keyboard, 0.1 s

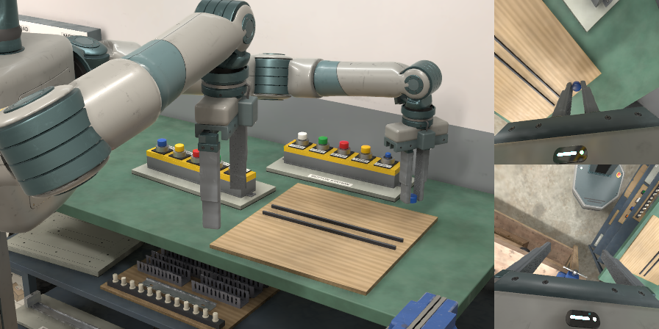R -34 509 1099, 0 100 0, 25 0 97, 128. L 352 740 1616, 0 100 0, 91 0 41, 22. Base. Camera 820, 0 38 92, 100 0 0

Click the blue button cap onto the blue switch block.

L> a1 r12 w18 x22
